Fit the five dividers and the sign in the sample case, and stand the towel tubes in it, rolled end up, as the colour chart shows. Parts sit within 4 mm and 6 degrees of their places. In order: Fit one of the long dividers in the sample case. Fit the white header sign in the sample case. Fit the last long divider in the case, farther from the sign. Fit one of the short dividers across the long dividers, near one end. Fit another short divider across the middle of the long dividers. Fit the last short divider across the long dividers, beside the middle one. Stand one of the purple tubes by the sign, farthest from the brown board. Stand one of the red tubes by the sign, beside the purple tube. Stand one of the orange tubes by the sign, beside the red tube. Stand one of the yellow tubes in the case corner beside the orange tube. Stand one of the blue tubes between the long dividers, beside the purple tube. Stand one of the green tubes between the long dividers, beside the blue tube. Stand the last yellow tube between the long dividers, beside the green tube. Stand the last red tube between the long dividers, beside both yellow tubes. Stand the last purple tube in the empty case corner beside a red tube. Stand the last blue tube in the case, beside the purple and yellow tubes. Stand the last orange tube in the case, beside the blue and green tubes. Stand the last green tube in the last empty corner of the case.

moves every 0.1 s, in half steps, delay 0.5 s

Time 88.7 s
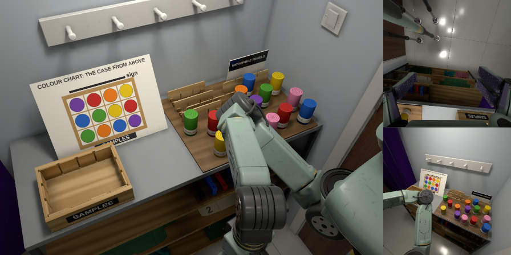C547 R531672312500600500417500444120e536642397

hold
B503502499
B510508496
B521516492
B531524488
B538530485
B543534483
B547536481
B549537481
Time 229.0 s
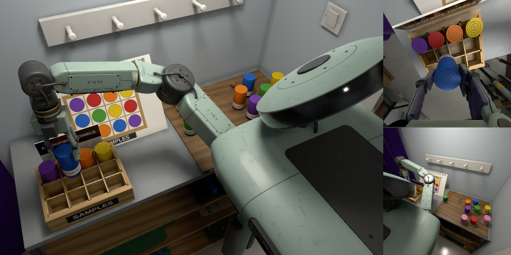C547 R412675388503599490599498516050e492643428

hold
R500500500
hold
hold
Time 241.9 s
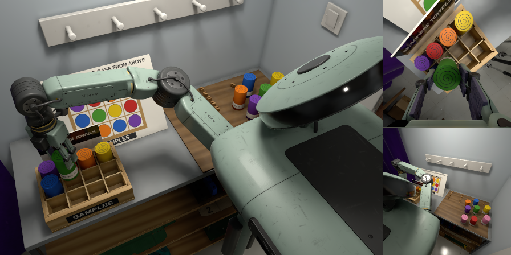C547 R411682389500600506596501471050e489643425

R501548501
R500536500
R500520500
hold
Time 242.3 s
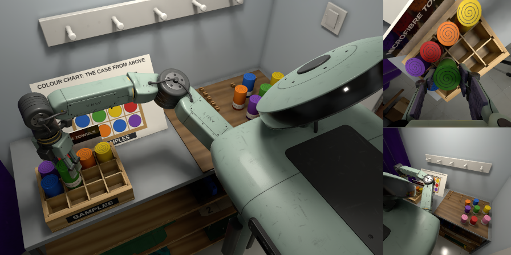C547 R411693389500600506596501471050e489648428

R500502500501500501500
hold
hold
R500502500500500500514
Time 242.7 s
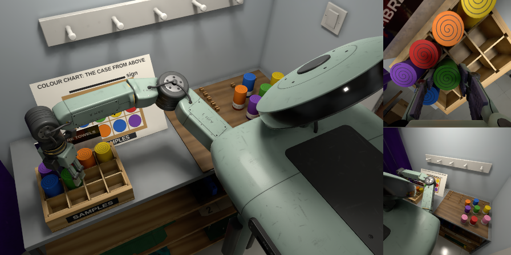C547 R411704389501600505596501471050e489652430

hold
hold
hold
R500496500
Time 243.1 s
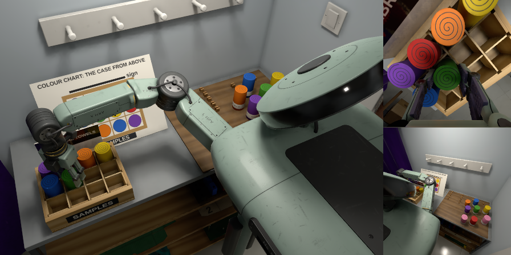C547 R411705389500600506596502471050e489652431

R500488500
R500476500
R500462500
R504452502
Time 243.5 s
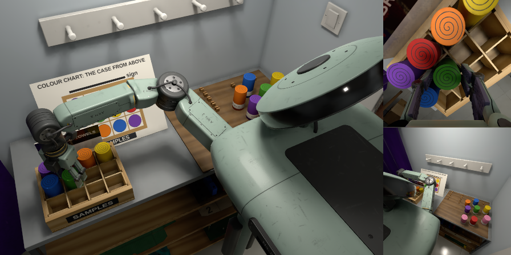C547 R411705389500600506596502471063e489652431

R525450515
R549454534500498500500
R577462552e572482556
R593470564500496500500e590488567
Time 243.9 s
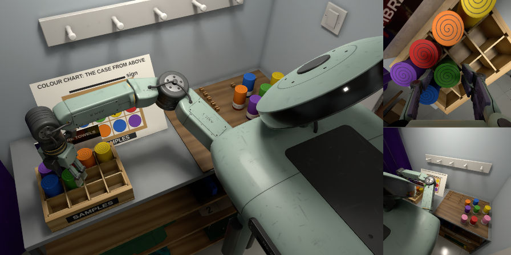C547 R411702389500600506596502471064e489651430

R605480572499496499500e604492567
R608488575e612498564
R609492576497498497500e615506558
R614496578e619512551
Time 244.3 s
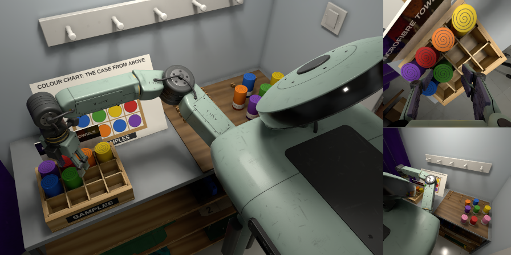C547 R417692392500600506596502472064e495646432

R614500578499498499500e622520543
R609502576499496499500e620528534
R612502579e622532524
R612504579499498496500e620536516
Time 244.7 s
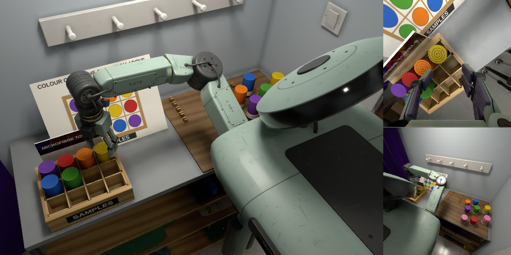C547 R438687407499600506596503474064e517644447

R611506578499498496500e622526500
R613506581497498497500e633510483
R612504579499496499500e629506470
R612506579e622504459
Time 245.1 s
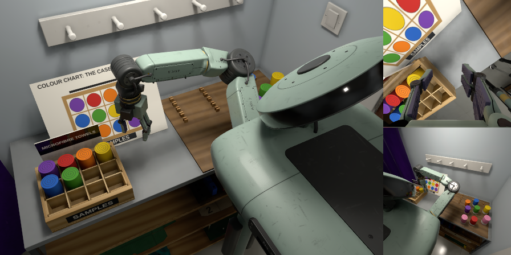C547 R463686424498600504597503476064e544648457

R609506576499498499500e613494446
R611506578499498499500e600500444
R614506578500498497500e591498439
R612506579500496497500e576504444
